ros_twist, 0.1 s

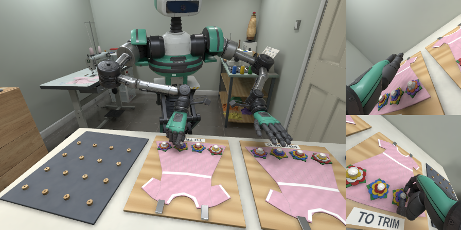R 503 -59 825, 2 0 -100, 89 -45 2, 12, tips 17 28 106, 18 66 108, 7 44 74, -10 40 66, -21 39 59. L 597 244 852, 48 -9 -87, -86 12 -49, 30, tips 55 -104 74, 27 -143 97, 4 -154 102, -18 -145 97, -39 -121 88. Base. Camera 1083 -152 1264, -89 10 -45, 13 99 -3

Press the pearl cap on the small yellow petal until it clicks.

right_twist: {linear: {x: 0.002, y: 0.002, z: -0.003}, angular: {x: 0.00, y: 0.00, z: 0.00}}
right_gripper: {position: 0.012}
right_thumb: {thumb_x: 0.000, thumb_y: 0.000, thumb_z: 0.000}
right_index: {index_x: 0.000, index_y: 0.000, index_z: 0.000}
right_middle: {middle_x: 0.000, middle_y: 0.000, middle_z: 0.000}
right_ring: {ring_x: 0.000, ring_y: 0.000, ring_z: 0.000}
right_little: {little_x: 0.000, little_y: 0.000, little_z: 0.000}
left_twist: {linear: {x: 0.000, y: 0.000, z: 0.000}, angular: {x: 0.00, y: 0.00, z: 0.00}}
left_gripper: {position: 0.030}
left_thumb: {thumb_x: 0.000, thumb_y: 0.000, thumb_z: 0.000}
left_index: {index_x: 0.000, index_y: 0.000, index_z: 0.000}
left_middle: {middle_x: 0.000, middle_y: 0.000, middle_z: 0.000}
left_ring: {ring_x: 0.000, ring_y: 0.000, ring_z: 0.000}
left_little: {little_x: 0.000, little_y: 0.000, little_z: 0.000}
cmd_vel: {linear: {x: 0.000, y: 0.000}, angular: {z: 0.00}}
